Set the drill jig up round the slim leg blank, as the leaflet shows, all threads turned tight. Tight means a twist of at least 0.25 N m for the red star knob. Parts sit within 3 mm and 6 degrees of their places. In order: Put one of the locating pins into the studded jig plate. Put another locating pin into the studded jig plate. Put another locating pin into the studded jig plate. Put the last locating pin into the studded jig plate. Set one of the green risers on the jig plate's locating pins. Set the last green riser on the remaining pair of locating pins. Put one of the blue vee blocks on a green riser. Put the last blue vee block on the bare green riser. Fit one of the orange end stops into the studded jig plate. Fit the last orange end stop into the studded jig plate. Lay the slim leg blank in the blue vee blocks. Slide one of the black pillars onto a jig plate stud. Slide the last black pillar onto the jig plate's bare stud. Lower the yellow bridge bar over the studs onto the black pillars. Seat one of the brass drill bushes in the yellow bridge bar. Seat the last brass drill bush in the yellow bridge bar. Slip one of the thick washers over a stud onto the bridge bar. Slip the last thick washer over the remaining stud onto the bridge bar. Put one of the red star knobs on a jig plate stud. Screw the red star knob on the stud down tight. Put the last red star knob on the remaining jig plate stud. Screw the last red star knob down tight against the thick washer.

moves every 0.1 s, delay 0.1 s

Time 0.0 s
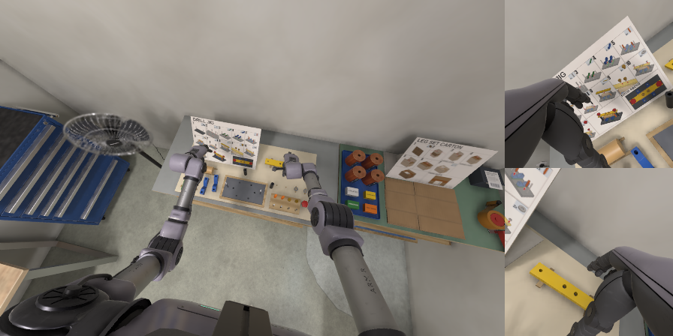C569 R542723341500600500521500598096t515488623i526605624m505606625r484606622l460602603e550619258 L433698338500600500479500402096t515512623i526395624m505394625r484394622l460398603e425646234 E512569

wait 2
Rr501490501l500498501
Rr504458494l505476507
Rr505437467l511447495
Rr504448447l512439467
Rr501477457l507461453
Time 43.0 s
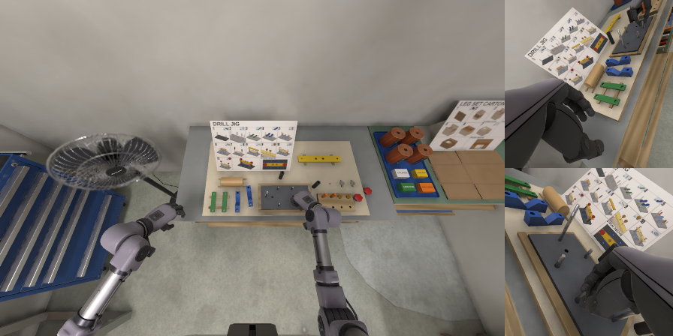C566 R554716297494600504450493586000t514538624i521559626m505549623r488543556l472540551e560653197 L420685273500600500443500418039t515480625i523426625m505425625r487425622l466425610e388625175 E500566

Rt500499500i500501500m500502500
Rt500497500i500503500m500504501
Rt501493500i501506500m500510501r500499503l500499502
Rt501492500i501507499m500512501r500499505l500499504
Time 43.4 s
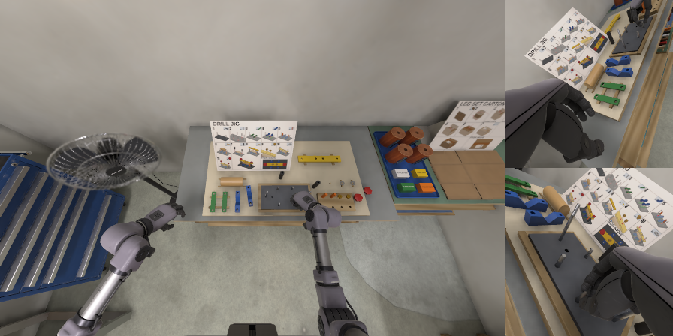C566 R554716296494600504450493586004t514537624i522561626m505552623r488543556l472540551e560653197 L420685273500600500443500418039t515480625i523426625m505425625r487425622l466425610e388625175 E500566

Ri500504499m500510501r500499505l500499505
Ri500501500m500506501r500499506l500499505
Rm500503501r500499505l500499504 Lt500504500i500495501m500498500r500501500
Rr500499504l500499503 Lt499513501i501485502m500490501r501514494l501506499
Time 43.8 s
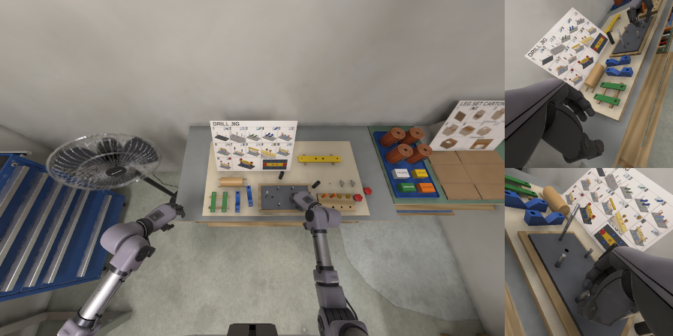C566 R554716297494600504450493586021t515529624i522566625m505564625r488541561l473539556e560653197 L420685273500600500443500418039t515480625i523426625m505425625r487425622l466425610e388625175 E500566

Rl500499502 Lt500524500i502477500m500479501r502530476l505523490
Lt500527498i502477498m500473500r502532457l507537470
Rr500500501l500500501 Lt500520497i502484498m500478499r501518454l505530455
Li501490498r500506472
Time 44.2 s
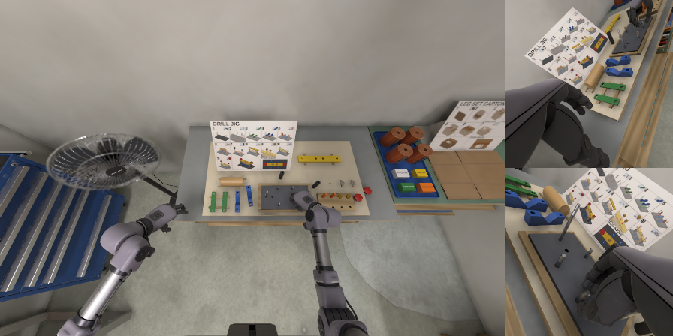C566 R554716297494600504450493586022t515529624i522566626m505565625r489540565l473537559e560653197 L420685273500600500443500418082t515502625i525404626m505406627r489455598l471450598e388625175 E500566

Lt500504499l500501482
Lr500500495l500500495
Ll500499496
R500498500 L501501501500501500500t500493502i500502501m500502500
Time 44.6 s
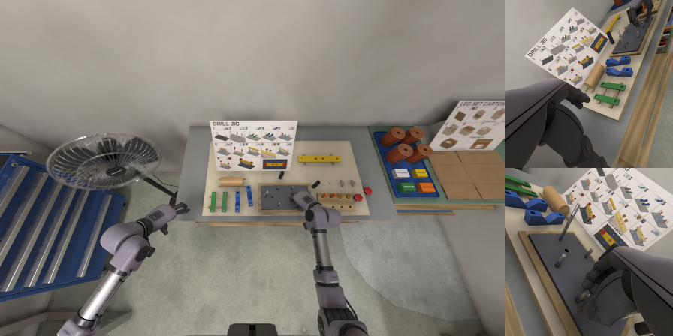C566 R554716297494600504450493586022t515529624i522566626m505565625r489540566l473538560e560653197 L420685273500600500443500418096t515512623i526394624m505394625r489461569l473463563e388625175 E500566

R500491500 L505505505500505500500t500489502i499505502m500505500
R502483499 L510511510500510500500t500487501i499508501m500508500
R509475492500499499500 L515515515500514500500t500488500i499510501m500510500
R517470485499498499500 L518517517500517500500t500490500i499508500m500511500
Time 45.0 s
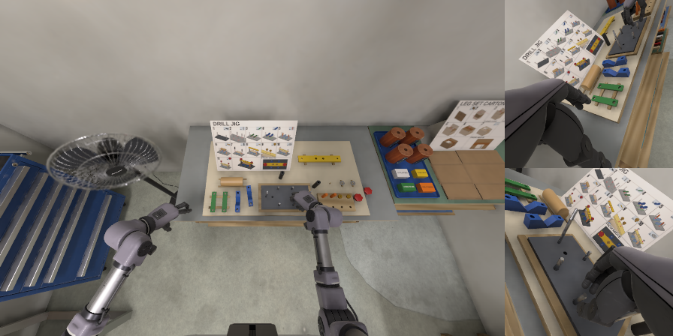C566 R555712296494600505450493586022t515529624i522566626m505565625r489540566l473538560e560653196 L422687275500600500437500422088t515502625i525400626m505398625r489460566l473463559e393630178 E500566

R524469477498498499500 L520518518500518500500t500490500i500505498m500511500
R529471474498497498500 L519518518500518500500t500490500i500505499m500511500
R530473472499497498500 L518517518500518500500t500489500i499507499m500511500
R530473472499497498500 L518518518500518500500t500489500i499509500m500511500
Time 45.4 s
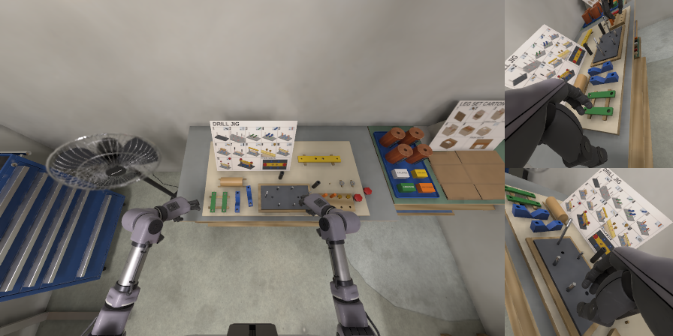C566 R565698286497600503447496585022t515529624i522566626m505565625r489540566l473538560e579647184 L430696283500600500418500443061t515488625i524410626m505414625r489460566l473463559e411646193 E500566

R530473473498497498500 L519518518500518500500i499510500m500511500
R527475476498497499500 L519518518500518500500t500498500i499511500m500505500
R521480480498497499500 L518518519500519501500t500498500i499510500m500505500
R514487487 L518518518500518501500t501490498i500504499m500505498r500500499l500500499
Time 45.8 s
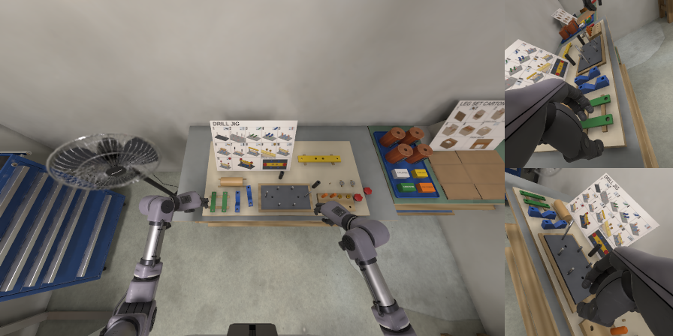C566 R576689276500600501444499583022t515529624i522566626m505565625r489540566l473538560e600635177 L437703290501600500407501464042t515480625i523421626m505425625r489460566l473463559e421650204 E500566

R506494494 L518518518500518500500t500501500i500501500m500501500r500500499l500499500
L517517517500517500500t500499500i500502500m500501500r500500501
L515516515500515500500t499504501r500500501l500500501
R500500500 L511514511500511501500i500502500
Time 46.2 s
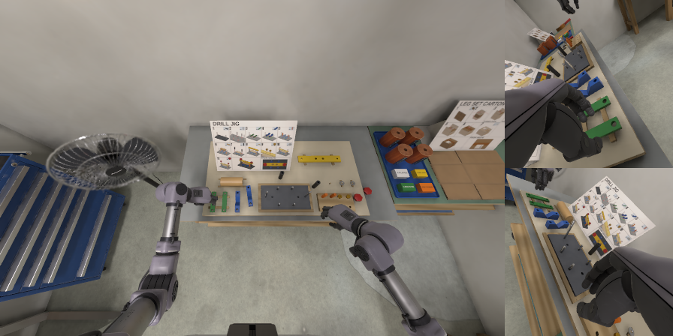C566 R580685273500600500443500582022t515529624i522566626m505565625r489540566l473538560e612626176 L445710297501600500401501490036t515477624i523426625m505427625r489460566l473462559e432651220 E500566

L506509505500506501500t500501500
hold
hold
hold
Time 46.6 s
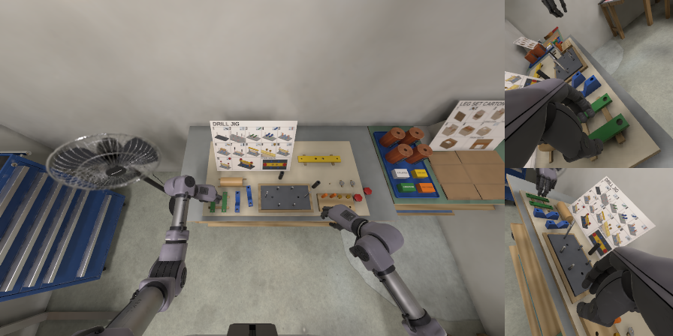C566 R580685273500600500443500582022t515529624i522566626m505565625r489540566l473538560e612626175 L448714300500600500400500500035t515478625i523428625m505428625r489460566l473462560e436650226 E500566

hold
hold
L499508500
L498516500500499500500t500498500i500501500m500501500
L499519500t500495500i500505500m500504500
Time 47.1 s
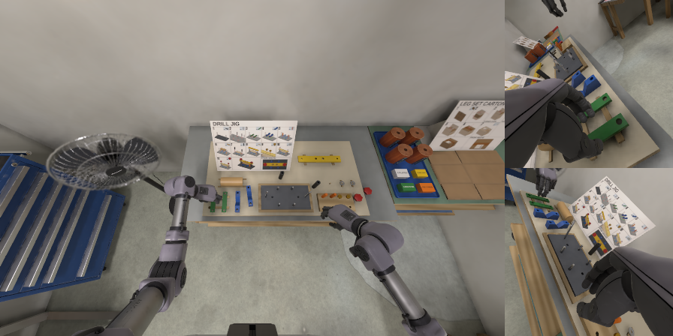C566 R580685273500600500443500582022t515529624i522566626m505565625r489540566l473538560e612626175 L448715300500600500400500500036t515479624i523428625m505428625r489460566l473462560e436650227 E500566

L499517500t500495500m500504500
L500510500t500495500i500505500m500504500
Lt500496500i500505500m500504500
Lt500496500i500505500m500504500
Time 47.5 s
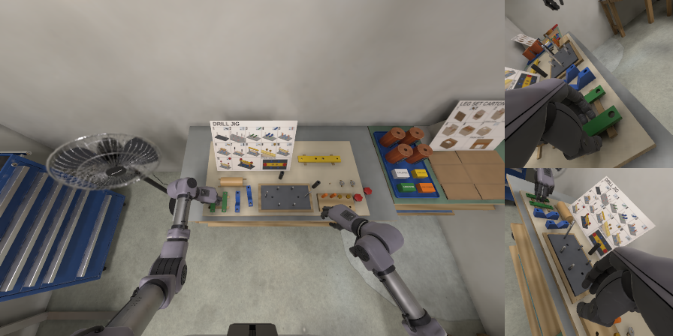C566 R580685273500600500443500582022t515529624i522566626m505565625r489540566l473538560e612626175 L447722300500600500400500499026t515474624i522433625m505432625r489460566l473462560e436650228 E500566

L500500500t500496500i500505500m500504500
Lt500501500i500499500m500502500
Lt501494498i500502499r500500499l500500499
Lt501488496i500505498m500503498r500500497l500500497
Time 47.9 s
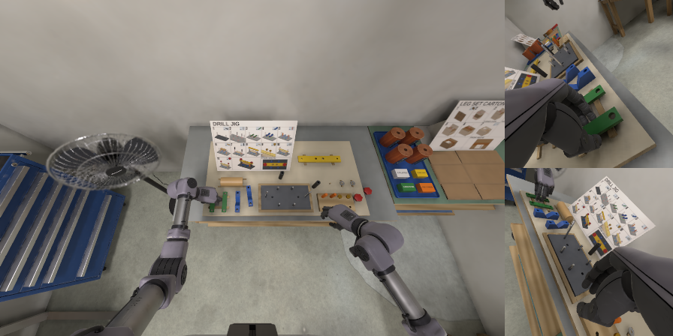C566 R580685273500600500443500582022t515529624i522566626m505565625r489540566l473538560e612626175 L448722300500600500400500499022t515473625i522435626m505435625r489460566l473462560e437650228 E500566

Lt501484496i499508498m500505498
L500499500t501486496m500506497r500500497
L501491499r500500497l500500498
L503482497r500500497l500500498
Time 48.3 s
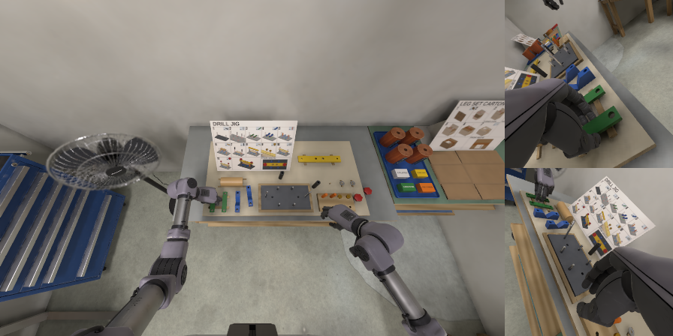C566 R580685273500600500443500582022t515529624i522566626m505565625r489540566l473538560e612626175 L448722300500600500400500499019t515470624i522436625m505435625r489460563l473462557e437650228 E500566

L509471492500497500500r500500497l500500498
L516464486500494500500r500500497l500500498
L520461482500493500500
L522459481500493499500m500506498r500499497l500499498
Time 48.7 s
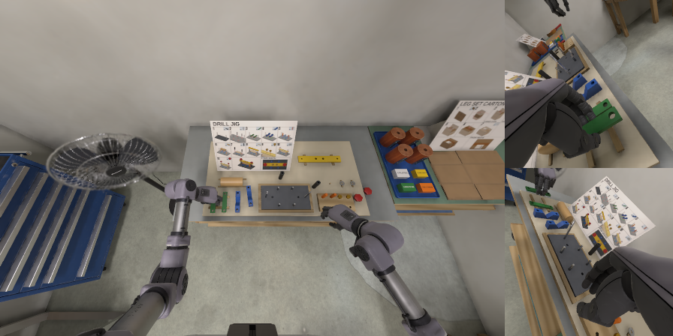C566 R580685273500600500443500582022t515529624i522566626m505565625r489540566l473538560e612626175 L451711297500600500400500495019t515470624i522436625m505435625r489460560l473462555e438652220 E500566

L521460482499493499500
L520461482499494500500
L516470486499495500500r500499499l500499498
L511480491
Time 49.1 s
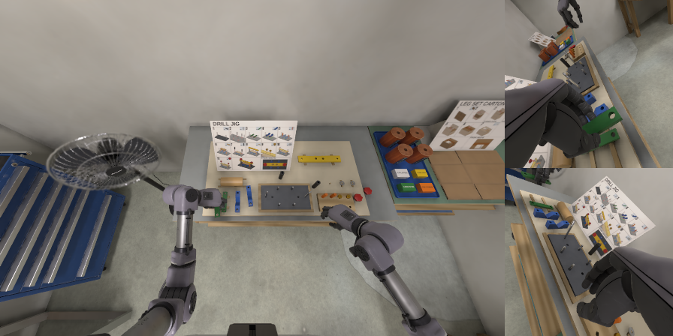C566 R580685273500600500443500582022t515529624i522566626m505565625r489540566l473538560e612626176 L460694289500600500401500485019t515470624i522436625m505435625r488459557l473462553e447653210 E500566

L505491496500498500500
hold
hold
hold
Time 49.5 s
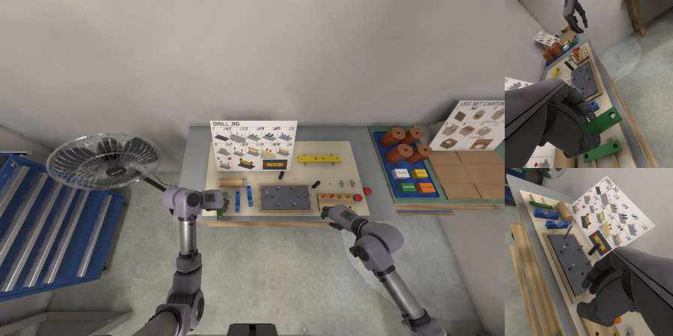C566 R580685273500600500443500582022t515529624i522566626m505565625r489540566l473538560e612626175 L463689286500600500402500482019t515470624i522436625m505435625r488458556l472461551e451653207 E500566

hold
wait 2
L501500500
hold
hold
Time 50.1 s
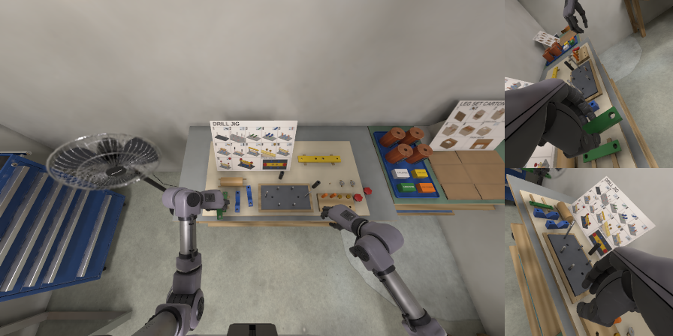C566 R580685273500600500443500582022t515529624i522566626m505565625r489540566l473538560e612626175 L463689286500600500402500482019t515470624i522436625m505435625r488458556l472461551e451653208 E500566

hold
B500499500
B502494498
B505484495
B508472490
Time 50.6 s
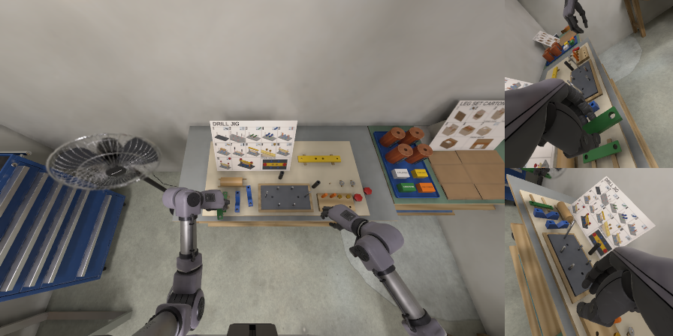C566 R580685273500600500443500582022t515529624i522566626m505565625r489540566l473538560e612626176 L463689286500600500402500482019t515470624i522436625m505435625r488458556l472461551e452653208 E500566

B510461487
B513452484
B515444481
B517438479
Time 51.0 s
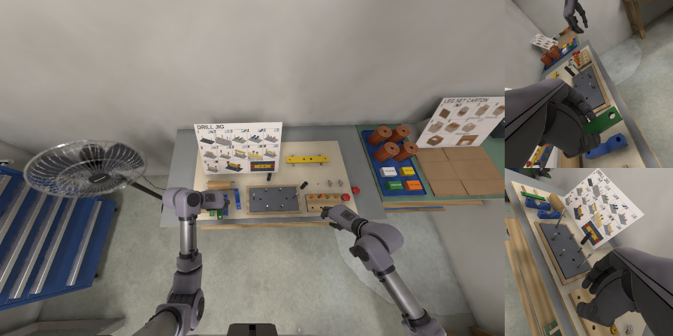C565 R585685275500600500443500582022t515529624i522566626m505565625r489540566l473538560e618626178 L468689288500600500402500482019t515470624i522436625m505435625r488458556l472461551e457653210 E500566

B517436479
B518435478
B517436478
B516440480
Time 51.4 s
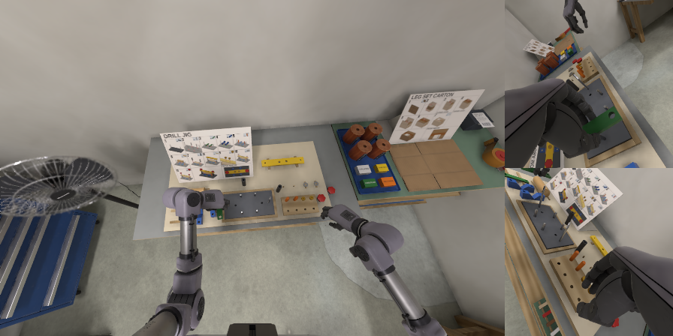C566 R580687271500600500444500583022t515529624i522566626m505565625r489540566l473538560e610628173 L464691287500600500401500484019t515470624i522436625m505435625r488458556l472461551e451655209 E500566

B515445482
B512454484
B510463487
B507474491
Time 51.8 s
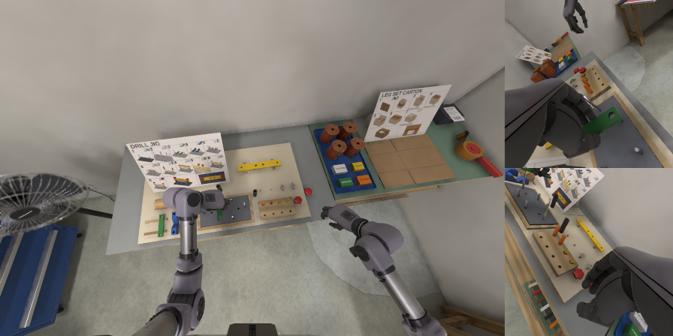C566 R585684272500600500444500583022t515529624i522566626m505565625r489540566l473538560e615624174 L468688288500600500401500484019t515470624i522436625m505435625r488458556l472461551e455652210 E500566

Lt502488497i499509497r500499499l500499500 B504485495
hold
hold
hold
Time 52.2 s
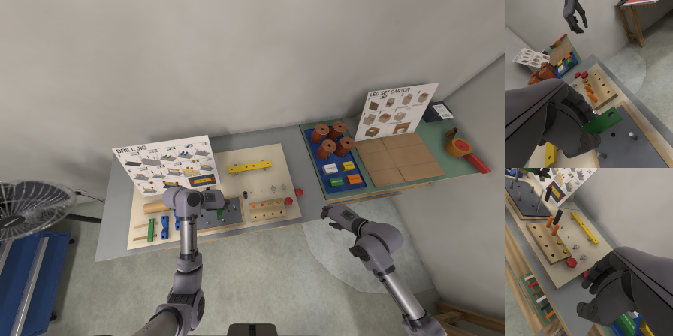C566 R582685273500600500443500582022t515529624i522566626m505565625r489540566l473538560e613626175 L465689287500600500402500482019t515470624i522436625m505436625r488457555l472460551e453653208 E500566

hold
hold
hold
hold
